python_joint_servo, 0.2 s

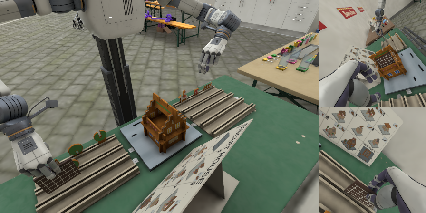R joints 84 81 -123 98 52 -18 41, 481 -471 149, 1 0 -100, 100 8 1, 2, tips 15 38 124, 24 55 126, 6 55 125, -9 41 58, -22 41 52. L joints 33 60 -39 108 100 -59 -48, 477 199 274, 6 -21 -98, -25 94 -22, 31, tips 15 -24 124, 24 -70 125, 6 -70 126, -10 -40 66, -21 -39 59. Torso joints 840. Base. Camera 914 -356 618, -64 44 -63, 59 81 -4
right.servo_j([1.462, 1.421, -2.143, 1.709, 0.906, -0.307, 0.722])
right.gripper.move(0.002)
right.move_thumb(0.015, 0.038, 0.124)
right.move_index(0.024, 0.055, 0.126)
right.move_middle(0.006, 0.055, 0.125)
right.move_ring(-0.009, 0.041, 0.058)
right.move_little(-0.022, 0.041, 0.052)
left.servo_j([0.578, 1.040, -0.685, 1.887, 1.752, -1.025, -0.840])
left.gripper.move(0.031)
left.move_thumb(0.015, -0.024, 0.124)
left.move_index(0.024, -0.070, 0.125)
left.move_middle(0.006, -0.070, 0.126)
left.move_ring(-0.010, -0.040, 0.066)
left.move_little(-0.021, -0.039, 0.059)
torso.move(0.840)
base.move(0.000, 0.000, 0.000)

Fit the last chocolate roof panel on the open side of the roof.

right.servo_j([1.534, 1.411, -2.163, 1.792, 1.077, -0.334, 0.453])
right.gripper.move(0.000)
right.move_thumb(0.017, 0.055, 0.118)
right.move_index(0.022, 0.046, 0.122)
right.move_middle(0.005, 0.047, 0.122)
right.move_ring(-0.010, 0.042, 0.057)
right.move_little(-0.021, 0.041, 0.052)
left.move_index(0.024, -0.071, 0.125)
left.move_little(-0.022, -0.039, 0.059)
